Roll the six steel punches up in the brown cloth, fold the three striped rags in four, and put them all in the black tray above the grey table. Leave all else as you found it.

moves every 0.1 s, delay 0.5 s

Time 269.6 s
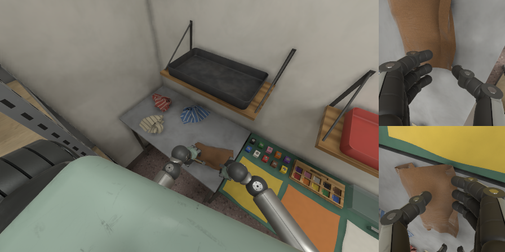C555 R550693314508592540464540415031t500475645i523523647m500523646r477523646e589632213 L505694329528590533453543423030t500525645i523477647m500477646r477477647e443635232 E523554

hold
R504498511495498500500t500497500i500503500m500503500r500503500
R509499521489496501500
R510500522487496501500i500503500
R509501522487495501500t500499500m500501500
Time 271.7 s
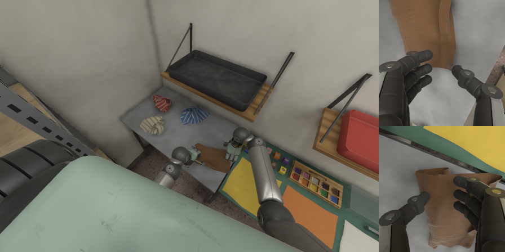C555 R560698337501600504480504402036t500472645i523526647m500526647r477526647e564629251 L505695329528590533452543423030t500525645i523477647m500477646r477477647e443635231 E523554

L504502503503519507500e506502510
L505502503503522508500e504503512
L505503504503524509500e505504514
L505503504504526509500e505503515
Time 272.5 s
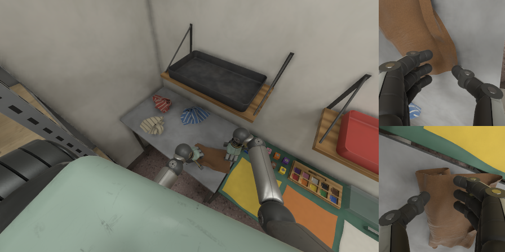C555 R560699337501600504480504402036t500472645i523526647m500526647r477526647e565629251 L508698331526593527418536455030t500525645i523477647m500477646r477477647e445637238 E523554

L504501508503536510500e508502520
L503500507503536510500e508501520
L503499507503536510500e507501520
L502499508503537510500e507500521
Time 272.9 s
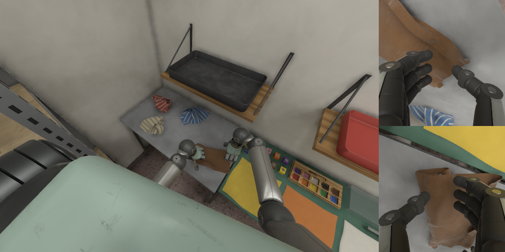C555 R560698337501600504480504402036t500472645i523526647m500526647r477526647e564629250 L510699333523595521403523501030t500525645i523477647m500477646r477477647e448638245 E523554

L501499508502535509500e508500520
L501498508501534508500
L501497508501533507500
L500496508500532506500
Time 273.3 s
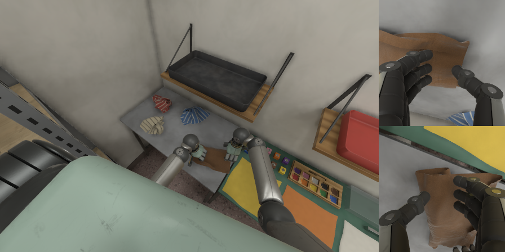C555 R560699337501600504480504402036t500472645i523526647m500526647r477526647e564629250 L511700337518597514416507553030t500525645i523477647m500477646r477477647e450639253 E523554

L500497507500530506500
L500497506500526505500
L499496506499523505500e507498511
L499496505499521504500
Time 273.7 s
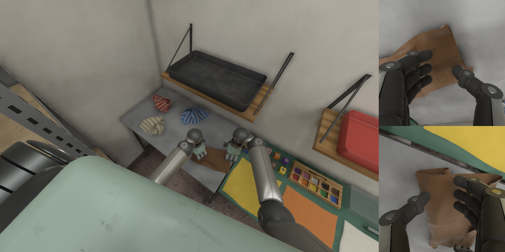C555 R560698337501600504480504402036t500472645i523526647m500526647r477526647e564629250 L512699340511599509454497589030t500525645i523477647m500477646r477477647e452639262 E523554

L500497503499518503500
L499497503500514502500
L499497502500510502500
L499498501500507502500
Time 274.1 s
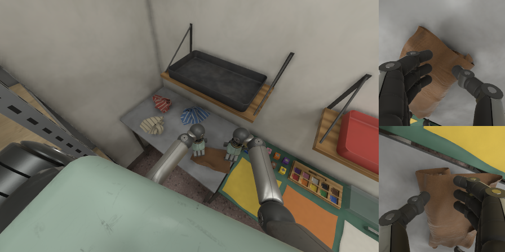C555 R560698337501600504480504402036t500472645i523526647m500526647r477526647e564629250 L512698344506600505494495600030t500525645i523477647m500477646r477477647e455638268 E523554

hold
L500499500500501500500
hold
hold
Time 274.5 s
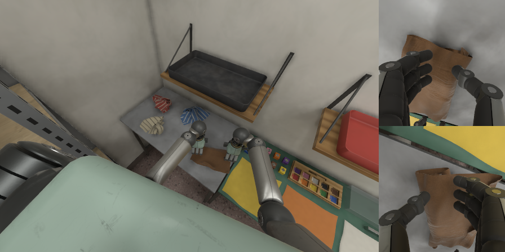C555 R560698337501600504480504402036t500472645i523526647m500526647r477526647e564629250 L511697345503600503517496599030t500525645i523477647m500477646r477477647e456637271 E523554

R500503498500503500500t500501500i500499500m500499500r500499500 L501505499500502500500t500501500i500498500m500499500r500499500
R500507497500507500500 L503511498499505501500t500503500i500497500m500497500r500497500
R500509497500508500500t500507498i500496499m500496499r500496499 L503513498499506501500i500497500
R499508498500507500500t500501500i500499500m500499500r500499500 L502511499499505501500
R499506498500505500500t500506498i500497499m500497499r500497499 L501509499500503500500
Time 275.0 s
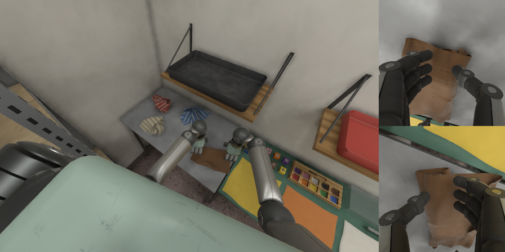C555 R560698337501600504480504402036t500472645i523526647m500526647r477526647e564629250 L511697346502600503520497598030t500525645i523477647m500477646r477477647e456637271 E523554

R500504499t500499501i500500501m500500501r500500501 L500505499
R500503499t500503500i500498500m500499500r500499500 L500504499
R500503499t500505499i500497500m500497500r500497500 L500504499
R500504499t500505499 L500504499
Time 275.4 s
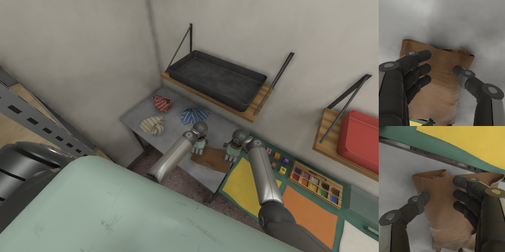C555 R560702336501600504471504404032t500475644i523524646m500524646r477524646e565630249 L512702345501600501527498596035t500527645i523475647m500475646r477475647e457637273 E523554

R500504499t500503500 L499504499
hold
Rt500499501
hold
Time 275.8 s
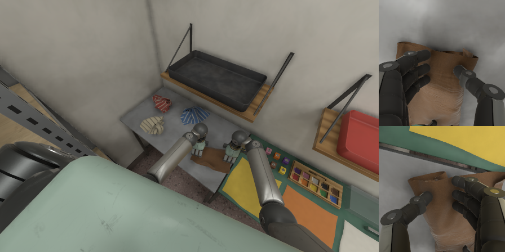C555 R560704336501600504468504405029t500477644i523523647m500523646r477523646e566629249 L513705345501600502529498596036t500528645i523474647m500474646r477474647e457636274 E523554

hold
R500501499 L500501500
R500502499t500499500 L500503500
hold
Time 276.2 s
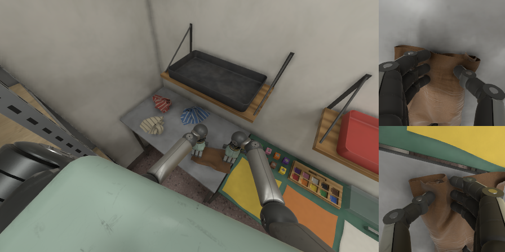C555 R560705336501600504468504405023t500480644i523521646m500521646r477520646e566629250 L513706345501600502529498596036t500528645i523474647m500474646r477474647e457636274 E523554

hold
hold
Rt500501500i500499500 Lt500499500i500502500m500501500r500502500
Rt500508497i500495499m500496499r500496499 Lt500496500i500505500m500504500r500505500
Rt500516494i500491498m500491498r500492498
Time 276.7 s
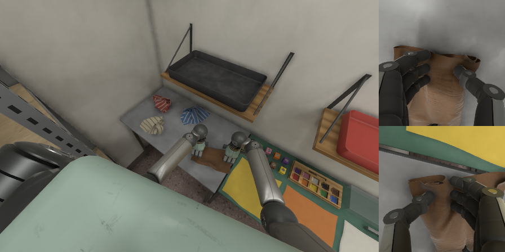C555 R560706336501600504468504405024t500479644i523521646m500521646r477520646e566629250 L513707346501600502529498596036t500527645i523474647m500474646r477474647e457636274 E523554

Rt500521491i500489497m500489497r500489497 Lt500496500i500505500m500504500r500505500
Ri500490497m500490497r500490497 Lt500496500i500505500m500504500r500506500
R499499500t500512495i500492498m500492498r500492498 Lt500496500i500505500m500504500r500506500
Rt500507498i500494499m500493499r500494499 Lt500496500i500505500m500504500r500506500
Rt500507498m500492498r500495499 Lt500496500i500505500m500504500r500506499
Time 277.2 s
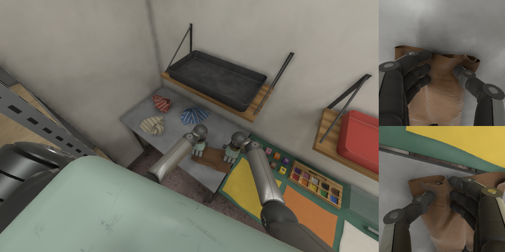C555 R560706336501600504468504405016t500484642i523517646m500518645r477517645e567629250 L513707346501600502529498596031t500525645i523478647m500477646r477477647e457636274 E523554

Rt500508497i500496499m500490497r500496499 Lt500496500i500505500m500504500r500506499
Rr500496500 Lt500496500i500505500m500504500r500506499
Rt500509496i500497499m500489496 Lt500496500i500505500m500504500r500506500
Rm500488496r500497499 Lt500496500i500505500m500504500r500506500
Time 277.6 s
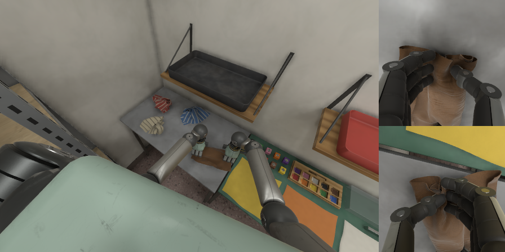C555 R560706337501600504468504405000t500497638i523506643m500513645r477507643e566629250 L513707346501600502529498596023t500522645i523483647m500481646r477481647e457636274 E523554

Rt500509496i500497500r500497499 Lt500496500i500505500m500504500r500506500
Rm500487496r500497499 Lt500496500i500506500m500505500r500507499
Rt500510495r500497499 Lt500495500i500506500r500507499
Ri500498499m500486495r500497499 Li500506500m500505500r500507499
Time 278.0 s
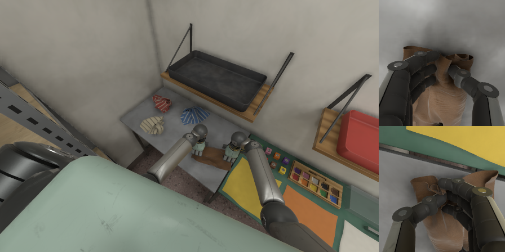C555 R560706337501600504468504405000t500498639i523503642m500513645r477504643e567629250 L513707346501600502529498596015t500518645i523488647m500485646r477485647e457636274 E523554

Rm500485495r500496499 Lt500495500i500506499m500505500r500507499
Rt500511494 Lt500495500m500505500r500507499
Lt500495500m500505500r500508499
Ri500499500 Lt500499500i500501500m500506500r500508499
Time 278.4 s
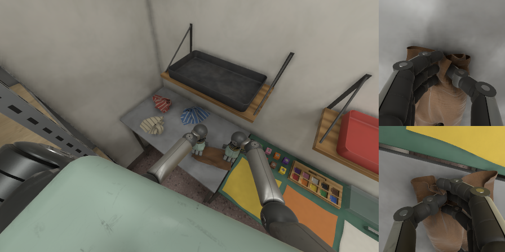C555 R560706337501600504468504405000t500498640i523501642m500513646r477503643e567629250 L513707346501600502529498596007t500515645i523494647m500490646r477490647e457636274 E523554

Ri500498500 Lt500500499m500507499r500503498
Lt500489495i500504498m500507496r500508496
Rr500497499 Lt500480491i500509496m500511494r500512494
Rm500484495 Lt500474486i500512494m500514492r500515493
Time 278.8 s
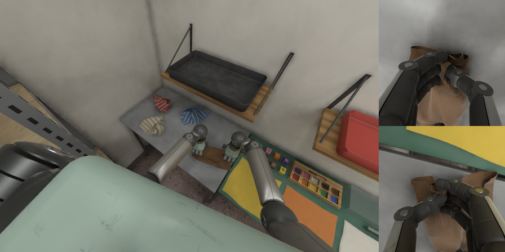C555 R560706337501600504468504405000t500498640i523500642m500513647r477502643e567629250 L513707346501600502529498596002t500512646i523499646m500493648r477493648e457636274 E523554

R500500499
Rr500497499 Lt500477488
Rt500512494m500484494 Lt500478488i500502499r500510495
Ri500499500r500497499
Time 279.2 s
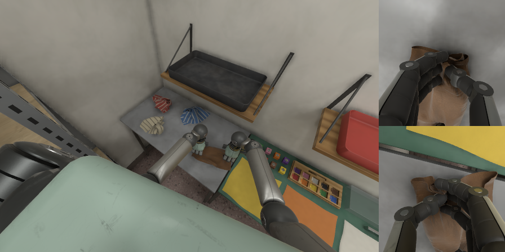C555 R560706337501600504468504405000t500499640i523499642m500513647r477501643e566629250 L513707346501600502529498596001t500511645i523503645m500493648r477496647e457636274 E523554

hold
hold
R500500499t500513493i500499500m500483494r500496499
L500500500
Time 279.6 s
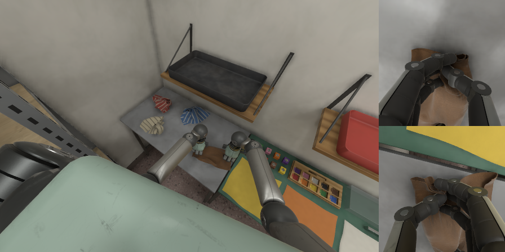C555 R560706337501600504468504405000t500498640i523498642m500513647r477501643e566629250 L513707346501600502529498596000t500508644i523511641m500491648r477499646e457636274 E523554

hold
Ri500498499m500482493r500496498
R500500499t500513492
hold
Ri500499500
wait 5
R500497499502500500500 L500497500501499500500
R499494499503500499500 L500494500502499499500
R499492499503500499500 L501492500502499498500
R498492499503500500500 L501491499502498498500
R499492500504500500500t500513492 L500491499502498498500
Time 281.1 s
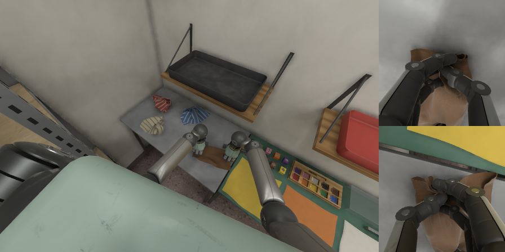C555 R560706337501600504468504405000t500499641i523496642m500514648r477500643e566629250 L513707346501600502529498596000t500508644i523511641m500490648r477499646e457636274 E523554

R499492500504500499500m500481493 L500492500503499498500
R499492499503500499500 L500492500503499498500t500481489
R499492499503500499500 L500492500502499498500
R499495499 L500495499501499499500
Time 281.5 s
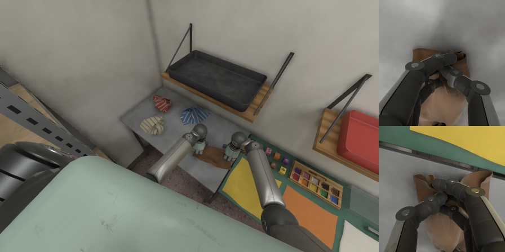C555 R560703336502600507468508405000t500499641i523496642m500514648r477498642e567631247 L513704346503600504528496596000t500507644i523511641m500489648r477501645e456637273 E523554

R499498499
L499499499
hold
hold
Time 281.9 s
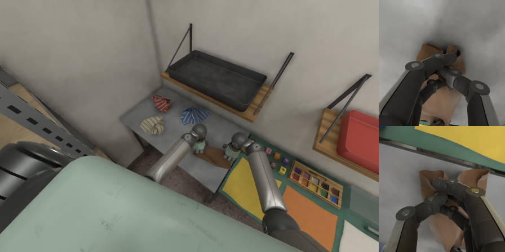C555 R559700337503599513468513406000t500500641i523496642m500514648r477497642e567632244 L513701346506600508526491596000t500506644i523511641m500489649r477504644e454637270 E523554

hold
hold
L499499499
hold
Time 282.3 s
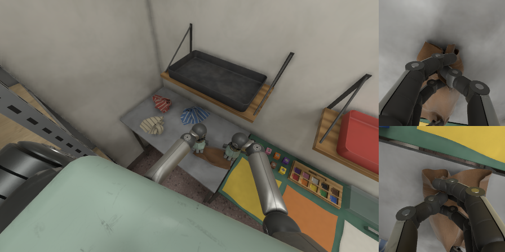C555 R559699337503599514468514406000t500500641i523496642m500514648r477496642e567632243 L513701346506599508525491596000t500506644i523512641m500489649r477504644e454637270 E523554

hold
R499495499502500500500e498502494 L499495500501500498500
R498492498504501500500 L499491500503499497500
R498491496505501499500 L499490500503499497500
R498491496505501499500 L498490500503499497500
R499491497505501499500 L499490500503499497500m500521491
R498491498505501499500 L499491500503499498500
R498491498504501499500 L499490500503499498500
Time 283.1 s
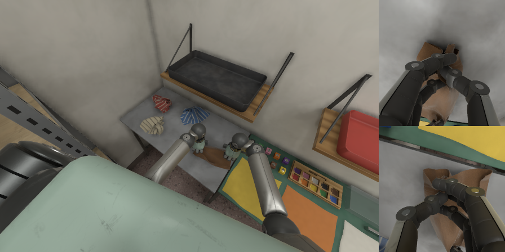C555 R559698336503599516468516407000t500500641i523496642m500514648r477496642e567633240 L513699346508599510524488596000t500505643i523512641m500488649r477504644e453638268 E523554

R498491497504501500500 L499490500503499497500
R498490497505501500500 L499490500503499497500
R498491497505501499500 L500490500503499497500
R499491497505501499500 L500490500503499497500
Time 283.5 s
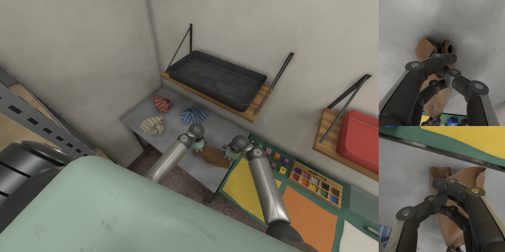C555 R558694336505597524467524409000t500500641i523496642m500514648r477496642e569634236 L513695347512598514522483596000t500504643i523512641m500487649r477509641e452638266 E523554

R499491497505501499500 L499490500503499497500
R498491498504501499500 L499490500503499497500
R498491498504501499500 L499490500503499497500
R498494498
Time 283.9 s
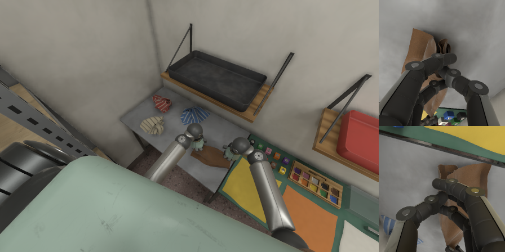C555 R557691335506595530466530411000t500500641i523496642m500514648r477496642e572635232 L513691347515597519520478595000t500503643i523512641m500487649r477509641e450639264 E523554

R499498498501500500500
hold
R500499499
hold
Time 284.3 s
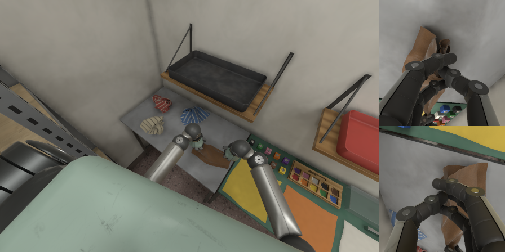C555 R556687334507593536465536414000t500500641i523496642m500514648r477496642e576635228 L513688348519595523518473595000t500503643i523512641m500487649r477509641e449639261 E523554

hold
hold
R500500499
R500504498499500500500 L500503499499500501500
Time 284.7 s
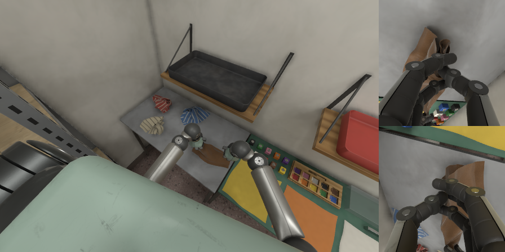C555 R556687334507593537465537414000t500500641i523496642m500514648r477496642e576635228 L513688348520595524517473595000t500503643i523512641m500487649r477509641e449639261 E523554

R499507497497499501500 L500509499497501503500
R499508496496499501500 L500511498497501503500
R499509496496499501500 L500511498497501503500
R499509496496499501500 L499511498497501503500
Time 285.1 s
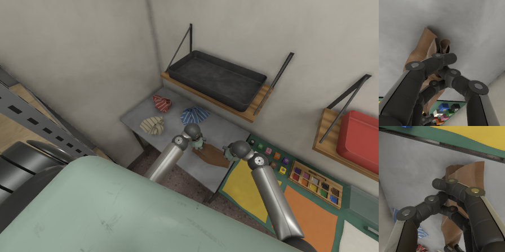C555 R556687334507593537465537414000t500500641i523496642m500514648r477496642e576635228 L513688348520595524517473595000t500503643i523512641m500487649r477509641e449639261 E523554

R500509496496499501500 L500512498497501503500
R500509496497499500500 L500512498497501503500
R499509497497500500500 L500511498497501503500
R500509497496500501500 L500511498496501503500
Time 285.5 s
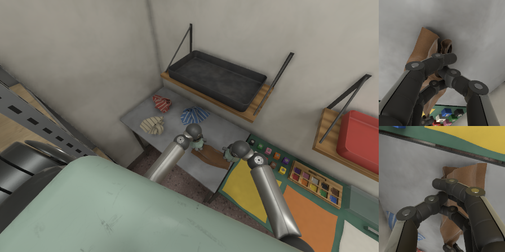C555 R556691333506595532466532412000t500500641i523496642m500514648r477496642e574635229 L513692347516597519520478595000t500503642i523512641m500487649r477509641e450639264 E523554

R499508497496499501500 L500512498496501503500
R499508496497499501500 L500512498497502503500
R499508496497499500500 L500511498497501503500
R500505497 L500506499
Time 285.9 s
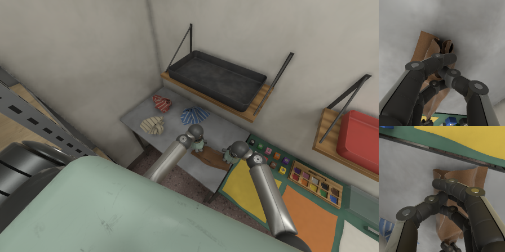C555 R556695332505596527466527410000t500500641i523496642m500514648r477496642e572635231 L513698347511598514522483596000t500503642i523512641m500487649r477509641e451638267 E523554

R500501499499500500500
hold
hold
hold
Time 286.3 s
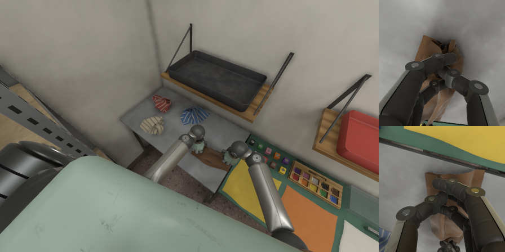C555 R556699330504598522467522408000t500500641i523496642m500514648r477496642e570635232 L513704346507599509525490596000t500503642i523512641m500487649r477509641e453637271 E523554

Rt500512493m500481493
Rt500500499i500511503m500492496r500511503
R500498500t500476505i500525506m500513499r500530506 L500499499
Rt500462505i500539505m500522499r500542505
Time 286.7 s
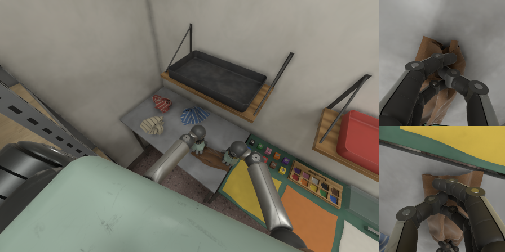C555 R556700330504598521467521408000t500500641i523496642m500514648r477496642e570635233 L513704346507599508524490596000t500503642i523512641m500487649r477509641e454637271 E523554

R500499499t500462504m500523500r500533503
Rt500472501m500519499
Rt500482499i500515499m500513499r500512499
Rm500508499
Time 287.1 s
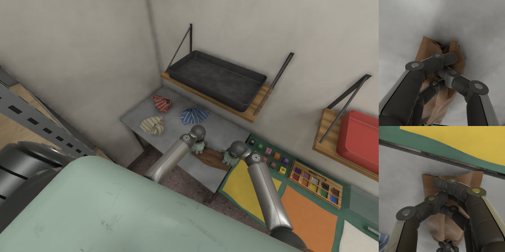C555 R556700330504598521467521408000t500497641i523504644m500514647r477506644e570635233 L513704346507599508524490597000t500503642i523512641m500487649r477509641e454637271 E523554

hold
hold
Rt500499500
R500498499
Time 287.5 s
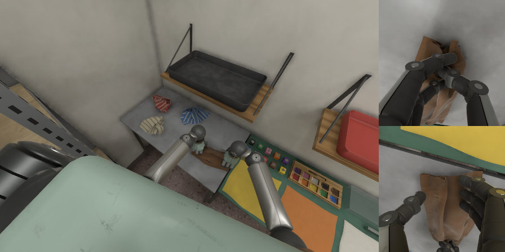C555 R556700330504598521467521408061t500461645i523536647m500539647r477538647e570635233 L513704346507599508524490597000t500503642i523512641m500487649r477509641e454637271 E523554

hold
hold
R499498500
hold
R500497499
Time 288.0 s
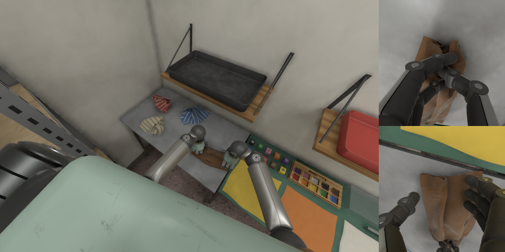C555 R556700330504598521467521408070t500455645i523543647m500543647r477543647e570635233 L513704346507599508524490597000t500503642i523512641m500487649r477509641e454637271 E523554

R503496498501499501500
R505495498501499502500
R506495498501498503500
R506494498501498503500
R506494498501498503500
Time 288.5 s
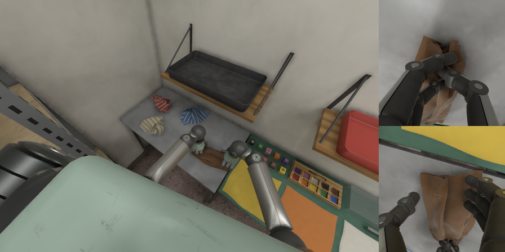C555 R556699330504598521467521408070t500455645i523543647m500543647r477543647e569635233 L513704346507599508524490597000t500503642i523512641m500487649r477509641e454637271 E523554

R506494498501498502500
R506494498501498502500e492502499
R506495498501498502500
R503497498
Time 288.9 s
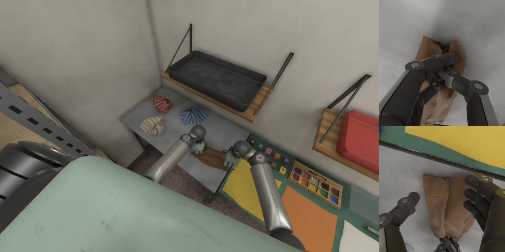C555 R558697330500598522469521407070t500455645i523543647m500543647r477543647e567636231 L513704346507599508524490597000t500503642i523512641m500487649r477509641e454637271 E523554

hold
hold
R501500497502500506500t500498500i500502500m500502500r500502500
R502500494504500512500t500495500i500505500m500505500r500505500
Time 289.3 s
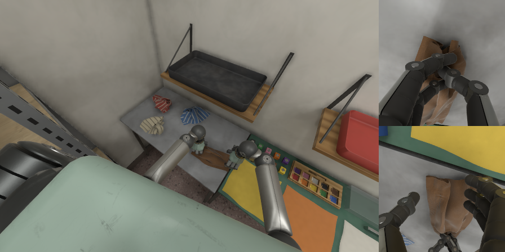C555 R561695330496597523471521407070t500455645i523543647m500543647r477543647e564636231 L513704346507599508524490597000t500503642i523512641m500487649r477509641e454637271 E523554

R502501492505501514500t500492500i500509500m500508500r500508500
R502501492505501514500t500491500i500509500m500508500r500508500
R502502493504500514500m500506500r500506500
R502501494504500514500e493497511
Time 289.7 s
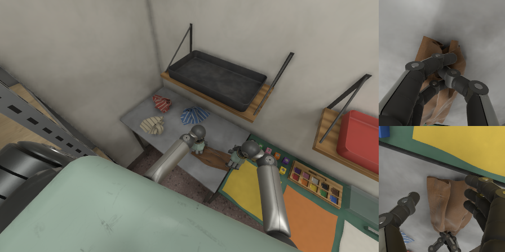C555 R562694329494597524471521407070t500455645i523543647m500543647r477543647e563637230 L513704346507599508524490597000t500503642i523512641m500487649r477509641e454637271 E523554

R502501493504501514500e498497510
R501501493504500513500
R502501494505500513500e517499502
R503501494505501513500e532500493
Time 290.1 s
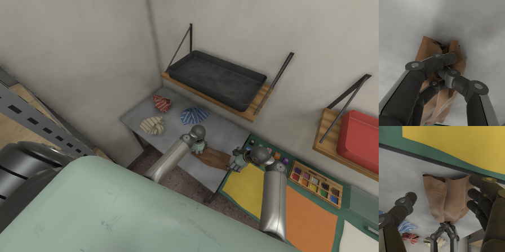C555 R563695327474592531466521408085t500448645i523551647m500551647r477551647e556637231 L513704346507599508524490596000t500503642i523512641m500487649r477509641e454637271 E523554

R504501492504501514500e537499489
R503501492504500513500e532498492
R502500496503500508500e518498496
hold
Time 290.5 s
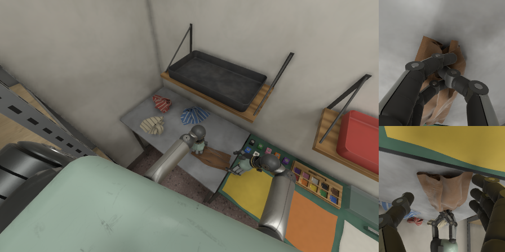C555 R563696324456582536462519410089t500446645i523553647m500553647r477553647e558636233 L513704346507599508524490597000t500503642i523512641m500487649r477509641e454637271 E523554

hold
hold
hold
R496500502497501493500t500501500i500499500m500499500r500499500e497502494
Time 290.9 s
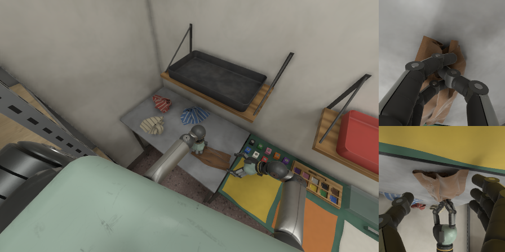C555 R564696322442570541458517411090t500445645i523553647m500553647r477553647e570636230 L513704346506599508524490596000t500503642i523512641m500487649r477509641e453637271 E523554

R493500505495503486500e493503489
R490500506495503483500
R489499506495503483500
R490499506494504484500
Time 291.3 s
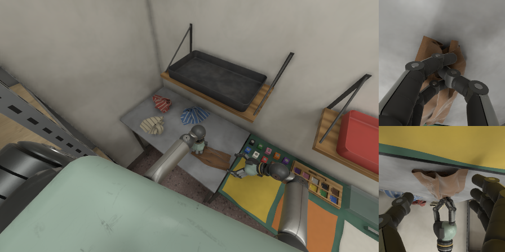C555 R564696322441569541457517411090t500445645i523553647m500553647r477553647e570636230 L513704346507599508524490596000t500503642i523512641m500487649r477509641e454637271 E523554

R491500507494504484500
R491500506495503483500
R491500506495503483500
R490499506495503483500
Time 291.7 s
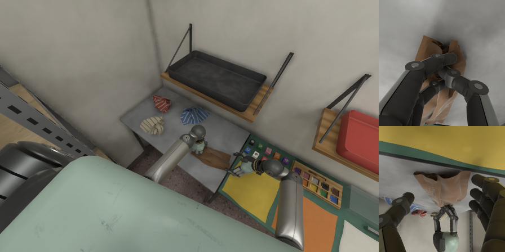C555 R561697324458582538458519411088t500446645i523552647m500552647r477552647e566637225 L513704346506599508524490596000t500503642i523512641m500487649r477509641e453637271 E523554

R491499507495503484500
R492501506495503485500
R493503505496503487500
R495505503498502492500
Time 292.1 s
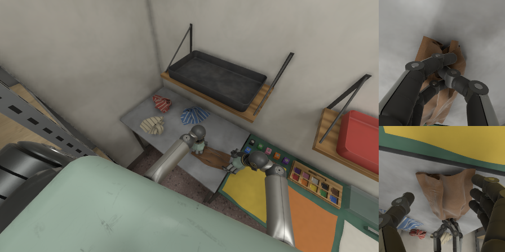C555 R558697327481593533458523412088t500446645i523552647m500552647r477552647e565637224 L513704346507599508524490597000t500503642i523512641m500487649r477509641e454637271 E523554

R497506501
R499507500
R499507500
R497505497
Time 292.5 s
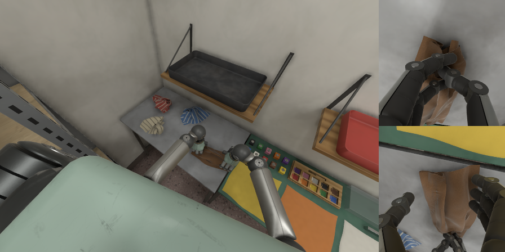C555 R555698330505597526460526412088t500446645i523552647m500552647r477552647e573635230 L513704346507599508524490597000t500503642i523512641m500487649r477509641e454637271 E523554

R495504493
R494502490
R494500488
R494499488
